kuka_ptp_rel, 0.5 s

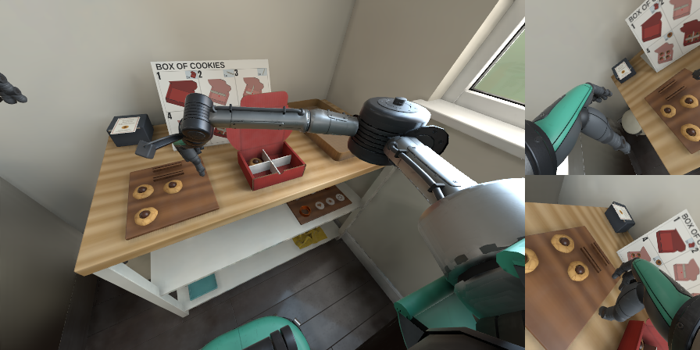R joints 95 27 -90 98 54 -67 50, 564 13 82, 7 -9 -99, 90 43 3, 43, tips 15 7 124, 15 86 125, 7 43 74, -10 40 66, -21 39 60. L joints 101 62 -62 103 74 -90 37, 543 278 284, 1 0 -100, -100 0 -1, 96, tips 15 12 123, 21 -106 124, 4 -106 125, -13 -107 122, -28 -104 102. Torso joints 227. Base. Camera 144 -30 430, 65 -27 -71, -34 -94 5

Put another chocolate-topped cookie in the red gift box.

R: PTP_REL {A1 -0.50, A2 -18.03, A3 -0.53, A4 -14.00, A5 -4.35, A6 -17.56, A7 31.22}
R: GRIP(43.4)
L: PTP_REL {A1 0.22, A2 -0.05, A3 0.11, A4 0.03, A5 0.06, A6 -0.23, A7 0.03}
SET_torso({t1 -1.2})
